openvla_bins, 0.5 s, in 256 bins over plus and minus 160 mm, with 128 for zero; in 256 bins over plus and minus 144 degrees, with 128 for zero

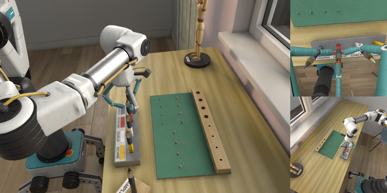R -61 56 842, 7 75 65, -52 59 -62, 28, tips 0 -20 167, 18 10 168, -17 10 167. Base. Camera 1411, -8 -76 -65

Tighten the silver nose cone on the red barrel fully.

129 131 131 128 128 128 28 128 132 128 124 126 128 133 125 128 128 128 128
